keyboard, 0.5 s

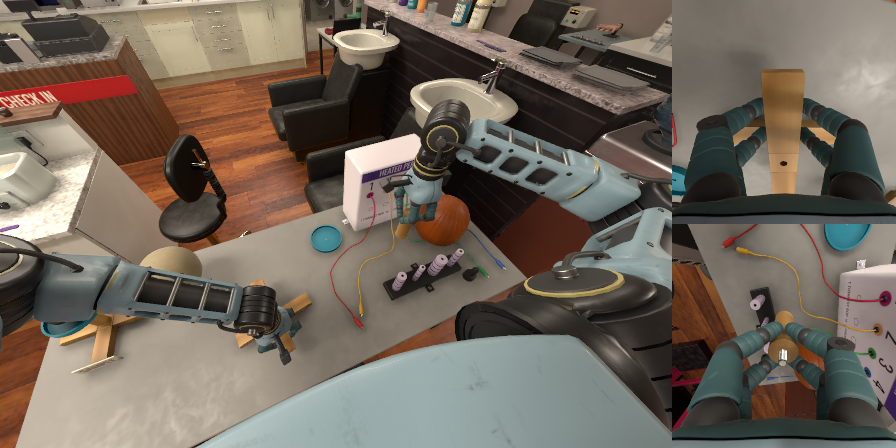R 175 417 336, 0 100 0, -21 0 98, 1, tips 19 -8 130, 19 9 129, -19 8 129, -19 -9 130. L -147 641 121, -1 100 0, -84 0 -54, 30, tips 19 22 130, 19 -24 131, -19 -24 131, -19 23 131. Base. Camera 709, 0 80 60, 100 0 0

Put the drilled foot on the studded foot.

R> x1 L> f10 x15 thumb 0 1 1 index 0 1 -1
